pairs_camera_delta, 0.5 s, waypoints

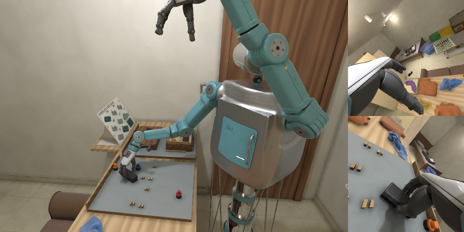R -265 337 1243, 1 92 39, -66 30 -69, 35, tips 15 21 124, 23 71 125, 7 71 125. L 8 -241 619, -16 94 29, 83 -3 56, 96, tips 15 12 123, 21 -106 124, 4 -106 125. Base. Camera 847, -1 -92 -39

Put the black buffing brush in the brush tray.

R: position x=+20 y=-46 z=+4 rotation rx=+0.1 ry=+3.1 rz=+1.4 grip=-15 thumb thumb_x=+1 thumb_y=+19 thumb_z=-4 index index_x=-1 index_y=-9 index_z=-2 middle middle_x=+0 middle_y=-9 middle_z=-3 | L: position x=+0 y=+0 z=+0 | base forward=+0 left=+0 turn_left=+0.0
